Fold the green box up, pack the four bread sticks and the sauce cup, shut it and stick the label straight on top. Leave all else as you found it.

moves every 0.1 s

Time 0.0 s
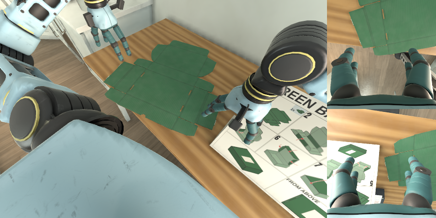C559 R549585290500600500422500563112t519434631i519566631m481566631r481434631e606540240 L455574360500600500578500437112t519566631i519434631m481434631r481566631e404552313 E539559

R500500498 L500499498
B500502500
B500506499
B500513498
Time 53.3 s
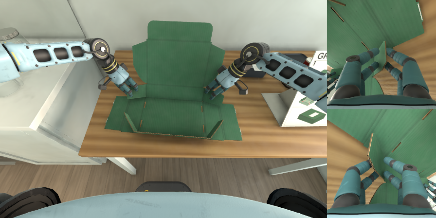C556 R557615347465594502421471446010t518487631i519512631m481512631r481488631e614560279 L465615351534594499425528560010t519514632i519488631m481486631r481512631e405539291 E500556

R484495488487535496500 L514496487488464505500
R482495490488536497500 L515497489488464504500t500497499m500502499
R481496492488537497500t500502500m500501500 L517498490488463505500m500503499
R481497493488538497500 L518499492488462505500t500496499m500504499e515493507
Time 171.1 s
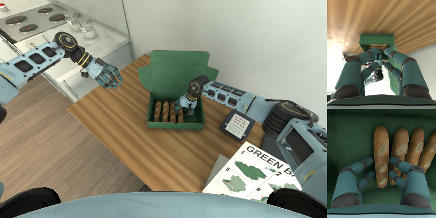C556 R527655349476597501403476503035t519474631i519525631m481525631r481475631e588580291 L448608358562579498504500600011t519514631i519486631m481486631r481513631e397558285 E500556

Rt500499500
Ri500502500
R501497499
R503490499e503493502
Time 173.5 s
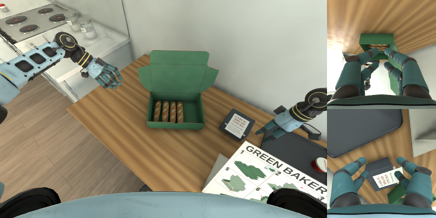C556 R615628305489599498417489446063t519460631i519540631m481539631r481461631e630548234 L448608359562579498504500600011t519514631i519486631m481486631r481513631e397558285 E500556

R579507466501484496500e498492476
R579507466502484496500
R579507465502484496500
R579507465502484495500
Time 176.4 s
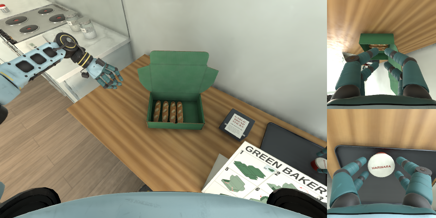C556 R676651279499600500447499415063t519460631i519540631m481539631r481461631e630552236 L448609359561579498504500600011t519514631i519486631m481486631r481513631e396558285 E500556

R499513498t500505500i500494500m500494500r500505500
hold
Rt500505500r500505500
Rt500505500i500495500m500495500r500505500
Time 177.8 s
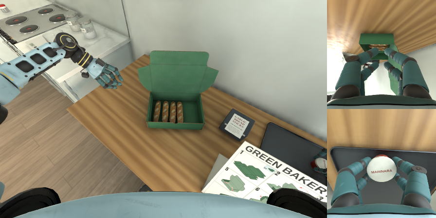C556 R677654278500600500447500415042t519471631i519529631m481529631r481472631e630553238 L448609359561579498504500600011t519514631i519486631m481486631r481513631e397558286 E500556

R499490499
R499480499
R499469499
R496455500e500486476
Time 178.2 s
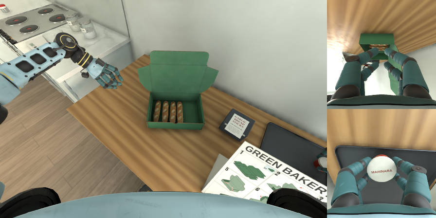C556 R677649278500600500447500415042t519471631i519529631m481529631r481473631e630551235 L448609359561579498504500600011t519514631i519486631m481486631r481513631e396558285 E500556

R490445503
R473444510500498500500
R456451517500495500500
R439465524500493500500
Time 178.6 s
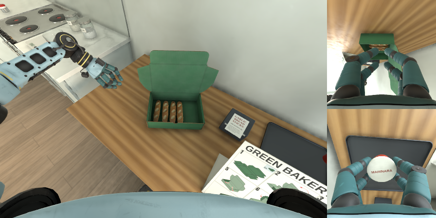C556 R670633281500600500448500414041t519471631i519529631m481529631r481473631e629545225 L448608359561579498504500600011t519514631i519486631m481486631r481513631e396558286 E500556

R429479529500492501500
R423489531500491501500e499497497
R421494532500491501500e501502504
R419495532500491501500e503508512
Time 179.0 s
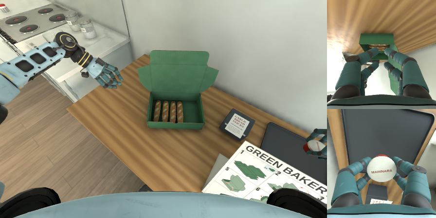C556 R648627291501600500456500410041t519471631i519529631m481529631r481473631e628542223 L448608359561579497504500600011t519514631i519486631m481486631r481513631e397558286 E500556

R418496532500492501500
R418496532500492501500
R419497532501491501500
R419497532501491501500 L499500499
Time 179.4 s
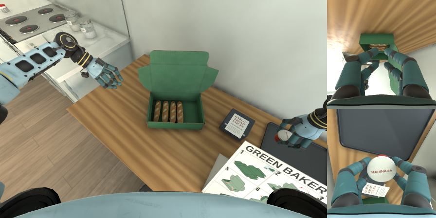C556 R623626301501600499465500406041t519471631i519529631m481529631r481473631e630545229 L448608359561579498504500600011t519514631i519486631m481486631r481513631e397558286 E500556

R420497532501491501500
R420497533500492501500
R421498534500492501500
R422500536500492501500
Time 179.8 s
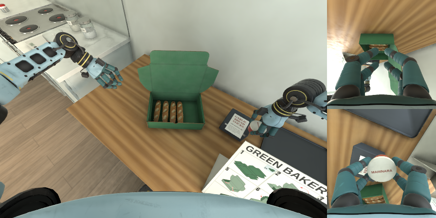C556 R598626312500600499474500404041t519471631i519529631m481529631r481473631e630553244 L448608359561579498504500600011t519514631i519486631m481486631r481513631e397558285 E500556

R424501539501491501500
R425503541501491501500e473528569
R427504544501492501500
R428505545500492500500
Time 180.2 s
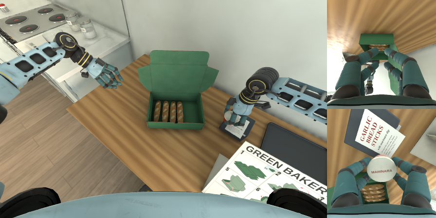C556 R575627324500600499483499401041t519471631i519529631m481529631r481473631e622562265 L448608359561579498504500600011t519514631i519486631m481486631r481513631e397558285 E500556

R429506545501492500500
R432506543501492500500
R436506540501492500500
R445504535501493501500
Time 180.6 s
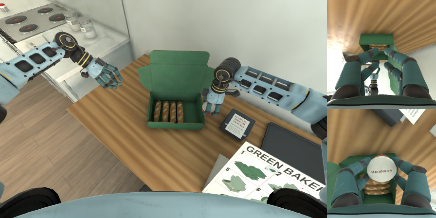C556 R553629338500600499491499400041t519471631i519529631m481529631r481473631e607568284 L448608358561579498504500600011t519514631i519486631m481486631r481513631e397558285 E500556

R456503528501495501500
R472502518
R486501509501498500500
hold
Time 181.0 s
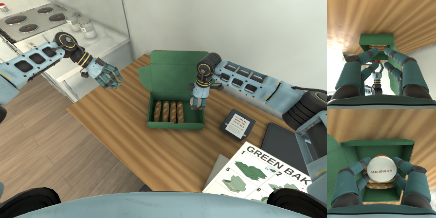C556 R542630346500600499496499400041t519471631i519529631m481529631r481473631e596569292 L448608358562579498504500600011t519514631i519486631m481486631r481513631e397558285 E500556

Ri500492498m500492498r500506499
hold
hold
hold
hold
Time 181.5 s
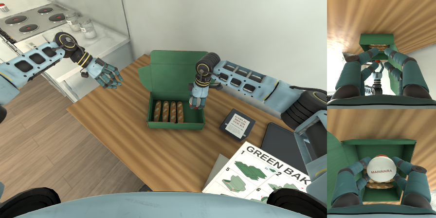C556 R542630346500600500497500400041t519471631i519529631m481528631r481472631e596570292 L448608358562579498504500600011t519514631i519486631m481486631r481513631e397558285 E500556

R502500498
R503500498
hold
hold
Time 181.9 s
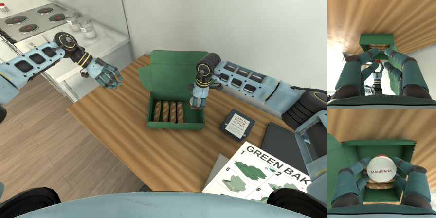C556 R542630346500600500497500400041t519471631i519529631m481528631r481472631e596570292 L448608358562579498504500600011t519514631i519486631m481486631r481513631e397558285 E500556

hold
hold
R499509501
R497521503
R495534504501501500500
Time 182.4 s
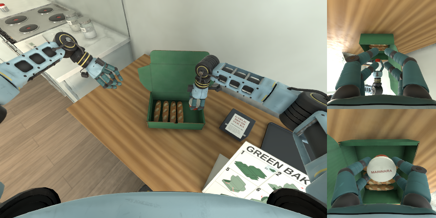C556 R541634347500600500497500400041t519471631i519529631m481528631r481472631e595571292 L448608358561579498504500600011t519514631i519486631m481486631r481513631e397558285 E500556

R495541504
R496543503
R498541501
R500534499
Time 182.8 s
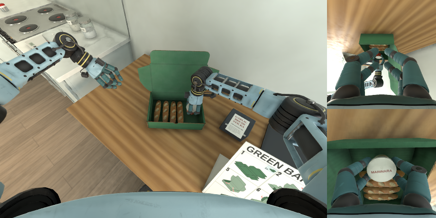C556 R540647348500600500496500400041t519471631i519529631m481528631r481472631e591576292 L448608358562579498504500600011t519514631i519486631m481486631r481513631e397558285 E500556

R501526498t500503499i500494499m500495499r500505499
R501516499t500501500i500498500m500498500r500502500
Rt500499500i500501500m500501500r500499500
R500503499t500497500i500503500m500503500r500497500
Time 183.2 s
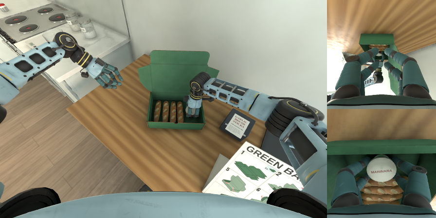C556 R540653348500600500496500400044t519470631i519530631m481529631r481471631e590578292 L448608358562579498504500600011t519514631i519486631m481486631r481513631e397558285 E500556

Rt500495500i500505500m500505500r500495500
Rt500488500i500512500m500512500r500487500
Rt500491500i500510500m500510500r500489500
Ri500507500m500507500r500493500
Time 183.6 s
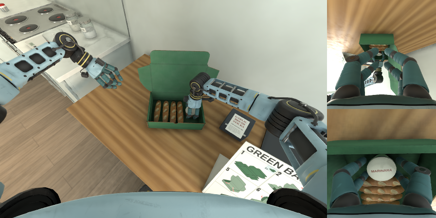C556 R540653348500600500496500400064t519460631i519539631m481539631r481461631e589578292 L448608358562579498504500600011t519514631i519486631m481486631r481513631e397558285 E500556

Rt500499500i500502500
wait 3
R501497499 L502498499499499500500
R501490499 L507492503493494498500
R501479499 L514486508485488496500
R500465499 L522478514477481494500
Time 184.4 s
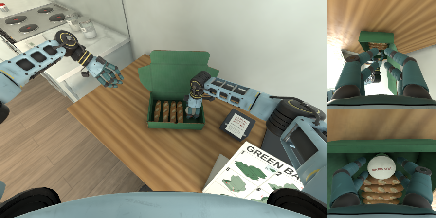C556 R540650348500600501496501400065t519459631i519540631m481540631r481460631e590577292 L450607360563577496499506600011t519514631i519486631m481486631r481513631e399558287 E500556

R502452499500500501500t500506500i500494500m500494500r500506500 L528473518470476493500
R512440498500500504500t500512500i500488500m500488500r500512500 L532469520466472492500
R526435497500500510500t500512500i500488500m500488500r500512500 L534467521465470491500
R545438496500500518500t500512500i500488500m500488500r500512500 L535466520464469491500
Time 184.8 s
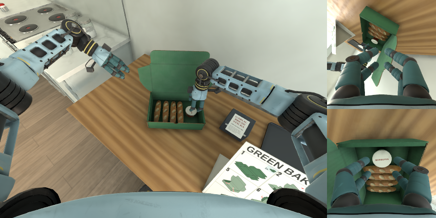C556 R543634348496600501495501400046t519469631i519532631m481532631r481468631e597571290 L459598366572569489474540588011t519514631i519486631m481486631r481513631e410556295 E500556

R560445496501500525500t500511500i500488500m500488500r500511500 L536465520464469491500
R572453497501500530500t500503499i500495499m500495499r500506498 L537465518463469490500
R577459499502500531500t500503500i500496500m500496500r500505500 L538467516463469490500
R577465501502500530500t500502499i500497499m500497499r500504499 L537470512465471491500
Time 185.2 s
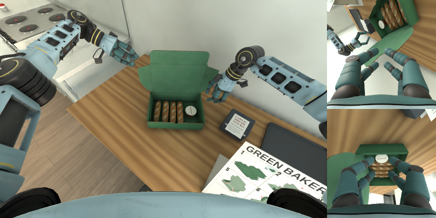C556 R562618347468595501495500400030t519477630i519523631m481523631r481478631e613566278 L470587373582557490456573552011t519514631i519486631m481486631r481513631e423554301 E500556

R571470503502500528500t500506499i500492498m500492498r500508498 L535473508467473491500
R560476503502500524500t500500501i500499500m500499500r500501500 L529478505472477492500
R547481502502500519500t500502500i500495499m500495499r500505499 L523483502478481494500
R530488501501500512500t500500501i500500501m500500501r500500501 L514489500486488496500
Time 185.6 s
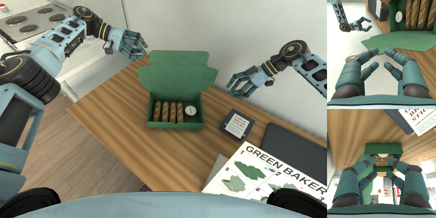C556 R581610349443582503496500400023t519480631i519519630m481519630r481482630e619565270 L480579376588547496453587514011t519514631i519486631m481486631r481513631e424553301 E500556

Rt500500501i500501501m500501501r500498501
Rt500499500
R501499499500500501500t500499500i500502501m500502501
hold
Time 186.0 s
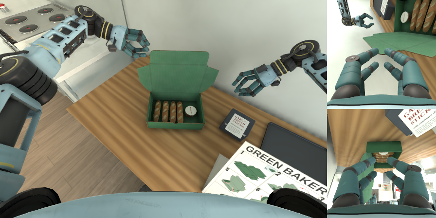C556 R586608349438579503496500400023t519480631i519519631m481519631r481481631e619565270 L483578376589546498455589506011t519514631i519486631m481486631r481513631e423553301 E500556

hold
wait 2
R498499498 L499499497
R497499498
hold
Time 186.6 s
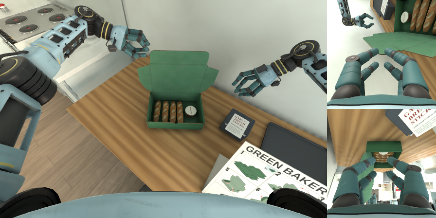C556 R585608349438578503496500400024t519480631i519520631m481520631r481480631e619565270 L483578376589546498455589506011t519514631i519486631m481486631r481513631e423553301 E500556

R498499499
hold
L499500497
hold
hold
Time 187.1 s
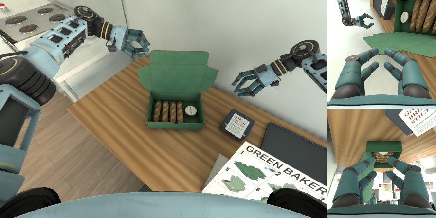C556 R585608349438579503496500400024t519480631i519520631m481520631r481480631e619565270 L483578376589546498455589506011t519514631i519486631m481486631r481513631e422553301 E500556

L508504497
L517508497500499500500
L525512497
L529514498
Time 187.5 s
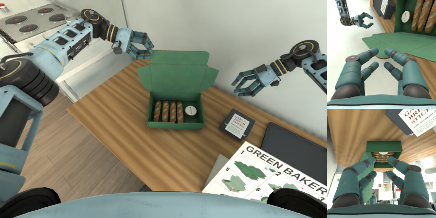C556 R585608349438579503495500400024t519480631i519520631m481520631r481480631e619565270 L488580376589546498455589505011t519514631i519486631m481486631r481513631e423554301 E500556

L527513498
L523512497503500499500
L515508492516500499500
L507505485531500498500
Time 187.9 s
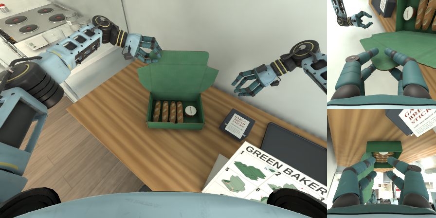C556 R585608349438578503496500400024t519480631i519520631m481520631r481480631e618565270 L495584375589545502455588513011t519514631i519486631m481486631r481513631e424557301 E500556

L500503478545500498500
L497502471555500497500
L497504466560500497500
L497506464560500497500
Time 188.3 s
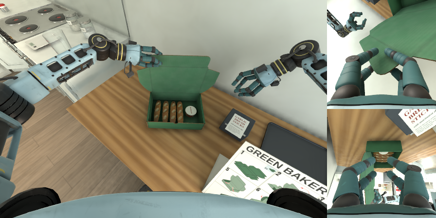C556 R585608349438578503496500400024t519480631i519520631m481520631r481480631e619565271 L496586368590535526457569558011t519513631i519486631m481486631r481513631e406563291 E500556

L498509465558500497500
L498511469555500498500
L497513473553500498500
L497515478550500498500t499502501m500499501
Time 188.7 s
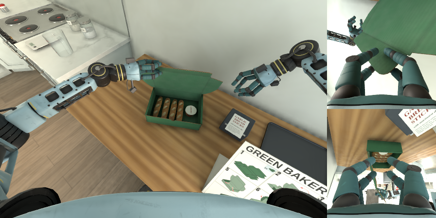C556 R585608349438578503496500400024t519480631i519520631m481520631r481480631e619565271 L496589359591513539459526587009t519512630i519486631m481488630r481513631e397577279 E500556

L497517482549500498500
L497518486548499498500t499503501
L496520490547498498500t499504501m500496501
L496521492547498498500
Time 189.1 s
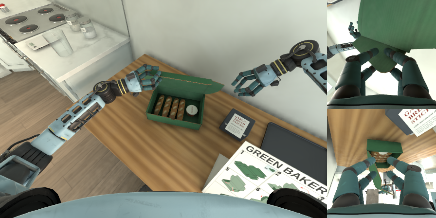C556 R585608349438579503496500400024t519480631i519520631m481520631r481480631e619565271 L495594355591490540459482589010t519512631i519486631m481490630r481513631e405597268 E500556

L496521494547498498500t498504501m500494501
L497520495548498498500m500493502
L498518498547499498500
L499516500545499498500t499504501m500492502
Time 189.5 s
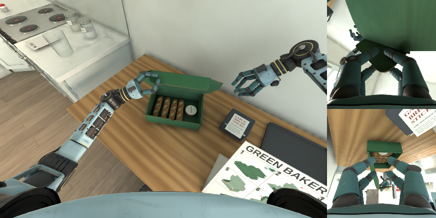C556 R585608350438579503495500400024t519480631i519520631m481520631r481480631e619565271 L494599354590470531457442570010t518513631i519486631m481489631r481513631e420609263 E500556

L500510501530499499500
L501502501506499500500t500504501m500492502
L500496500484499501500
L499492499471500502500m500493502
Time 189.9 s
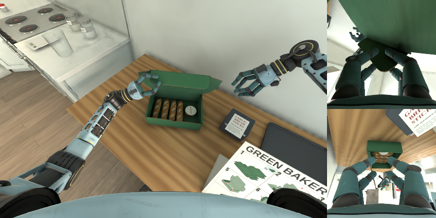C556 R585608349438579503496500400024t519480631i519520631m481520631r481480631e618565271 L495601354590468529457439566012t518515631i519486631m481486631r481513631e425609265 E500556

L499490500465500502500
L499488502463500502500
L500488504461500502500t501501500
L499487505461500502500t501498499m500497500
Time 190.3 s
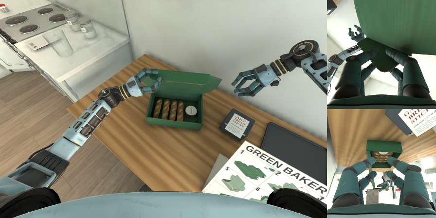C556 R585608350438579503496500400024t519480631i519520631m481520631r481480631e619565271 L495597356591484539458469585014t518517632i519486631m481483632r481513631e414606265 E500556

L500484507455500502500m500498500
L501480510445500502500m500499500
R499500501 L500478514439500503500t500499500m500500499
R499501506500500499500 L497479518439499503500t500499500m500501499
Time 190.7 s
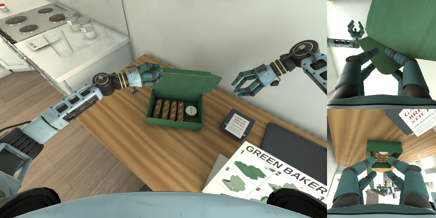C556 R585608350438579503496500400024t519480631i519520631m481520631r481480631e619565271 L497592359592509539460520589012t519515631i519486631m481482632r481513631e401588274 E500556

R498502513 L489482516450498503500
R498503518501500499500 L479487509468498502500m500503500
R497504522 L467491500484500503500t500506500i500493499m500497500r500507500
R496505525501500499500 L454495495495502504500
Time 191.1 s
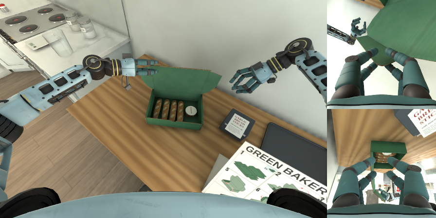C556 R585610356439579503496500400024t519480631i519520631m481520631r481480631e615566276 L490589362590525534457548577017t519517631i519484631m481483631r481516631e396572280 E500556

R496505528501500498500 L446505498503510511500i500494500
R496506530 L445519506511521523500
R494506529502500498500 L446531514517531533500
R492507527 L449540519520537540500
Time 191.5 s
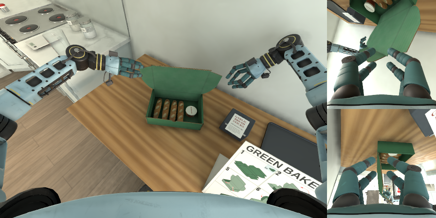C556 R584612365440580504496501400024t519480631i519520631m481520631r481480631e606565286 L473595364588544519466529589024t519520631i519480631m481480631r481520631e396569281 E500556

R490506522 L453544522521539542500
R488505515501500499500 L457545523521539543500
R487504509 L469540524517533537500
R487503505 L485532524511522525500
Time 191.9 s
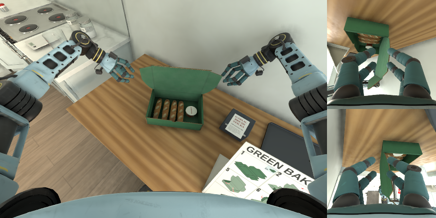C556 R580614371440580504496502400024t519480631i519520631m481520631r481480631e597564293 L460610372566575501497501600024t519520631i519480631m481480631r481520631e409564293 E500556

R490502502 L498522519
R493501500 L503513511
hold
hold
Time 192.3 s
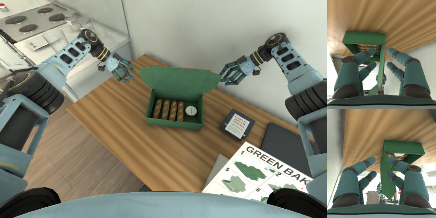C556 R578614372440580504496502400024t519480631i519520631m481520631r481480631e595564294 L459614376560580499504498600024t519520631i519480631m481480631r481520631e422562299 E500556

hold
hold
hold
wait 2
R499499496 L501499497
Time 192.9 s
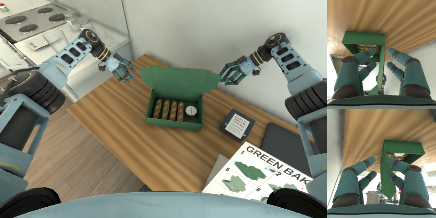C556 R578614372440580504496502400024t519480631i519520631m481520631r481480631e595564294 L460614376560580499504498600024t519520631i519480631m481480631r481520631e423562300 E500556

hold
hold
hold
hold
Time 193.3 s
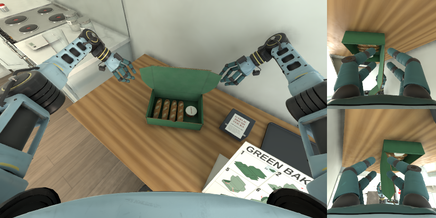C556 R578614371440580504496502400024t519480631i519520631m481520631r481480631e595564294 L460614376560580500504498600024t519520631i519480631m481480631r481520631e423562300 E500556

R500499490503503495500 L505499501504503503500
R499498482506505491500 L509499504508505506500
R499498473509507489500 L513499506511508509500
R495498472509507490500 L516498505511508509500
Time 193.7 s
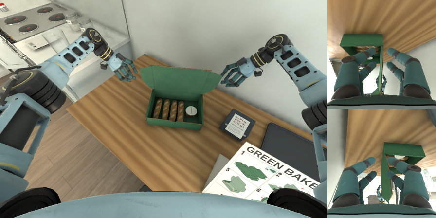C556 R579614368447584511492508401024t519480631i519520631m481520631r481480631e607566285 L462615378556583502509492599024t519520631i519480631m481480631r481520631e424561300 E500556

R488498479507505494500 L518499502
R480499490 L521499499
R470499499 L527500496
R465500502 L531500495501500501500
